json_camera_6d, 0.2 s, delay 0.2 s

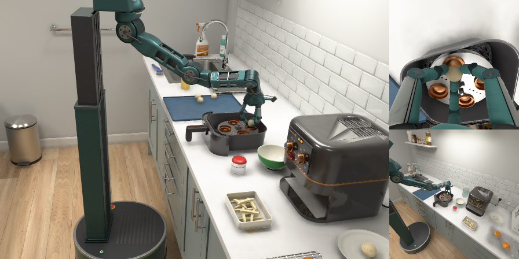R 270 -38 1883, -5 90 44, -54 34 -77, 27, tips 0 -21 152, 19 11 151, -19 11 151. Base. Camera 878, 5 -90 -44
{"arm": {"position": [0.270, -0.038, 1.883], "rotation": [0.841, 0.277, -0.464, -0.538, 0.345, -0.769], "gripper": 0.027, "thumb": [0.000, -0.021, 0.152], "index": [0.019, 0.011, 0.151], "middle": [-0.019, 0.011, 0.151]}, "base": [0.000, 0.000, 0.000]}

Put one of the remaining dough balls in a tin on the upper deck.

{"arm": {"position": [0.270, -0.029, 1.889], "rotation": [0.841, 0.277, -0.465, -0.538, 0.345, -0.769], "gripper": 0.012, "thumb": [0.000, -0.017, 0.150], "index": [0.013, 0.007, 0.148], "middle": [-0.013, 0.007, 0.148]}, "base": [0.000, 0.000, 0.000]}
